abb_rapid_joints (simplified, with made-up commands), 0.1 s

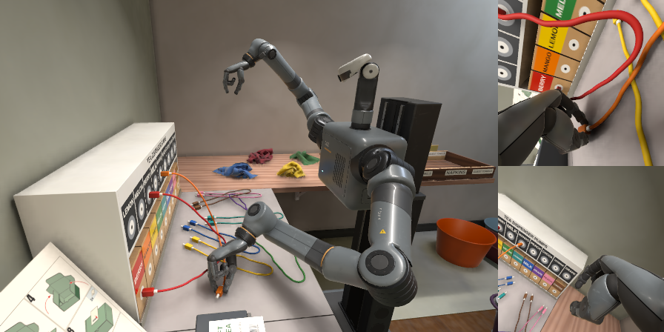R joints 98 115 -52 112 110 -83 30, 462 -350 501, 14 7 -99, 99 2 14, 12, tips 17 26 124, 25 66 125, 6 44 75, -13 40 67. L joints 32 62 -60 122 4 -91 62, 540 282 19, 9 52 -85, -99 -5 -14, 2, tips 13 -33 124, 24 -57 125, 6 -45 63, -14 -43 56. Torso joints 555. Base. Camera 537 851 567, -12 -94 -33, -99 13 1
T_ROB_R: MoveAbsJ [98.4,114.8,-52.1,112.0,110.0,-82.8,29.5], v10, fine, tool0;
T_ROB_R: g_MoveTo 12.4;
T_ROB_R: Set_thumb [17.1,26.3,123.5];
T_ROB_R: Set_index [25.3,66.5,125.2];
T_ROB_R: Set_middle [5.6,43.9,74.8];
T_ROB_R: Set_ring [-13.1,40.2,66.9];
T_ROB_L: MoveAbsJ [32.0,61.9,-60.2,122.1,3.6,-91.0,62.2], v10, fine, tool0;
T_ROB_L: g_MoveTo 1.7;
T_ROB_L: Set_thumb [13.3,-33.0,123.6];
T_ROB_L: Set_index [24.4,-57.4,125.2];
T_ROB_L: Set_middle [5.6,-45.0,63.2];
T_ROB_L: Set_ring [-13.5,-42.7,56.2];
Set_torso [555.0];
Set_base [0.0,0.0,0.0];

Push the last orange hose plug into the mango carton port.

T_ROB_R: MoveAbsJ [98.4,114.5,-52.1,111.9,109.9,-82.8,29.6], v20, fine, tool0;
T_ROB_R: Set_thumb [17.2,26.4,123.5];
T_ROB_R: Set_index [25.8,67.1,124.5];
T_ROB_R: Set_middle [5.6,43.2,74.8];
T_ROB_R: Set_ring [-13.1,40.2,67.2];
T_ROB_L: MoveAbsJ [34.1,58.3,-65.4,118.6,-3.3,-96.1,60.0], v300, fine, tool0;
T_ROB_L: g_MoveTo 0.0;
T_ROB_L: Set_thumb [18.3,-52.0,117.6];
T_ROB_L: Set_index [22.4,-39.4,117.2];
T_ROB_L: Set_middle [5.6,-45.1,63.2];
T_ROB_L: Set_ring [-13.3,-41.9,56.8];
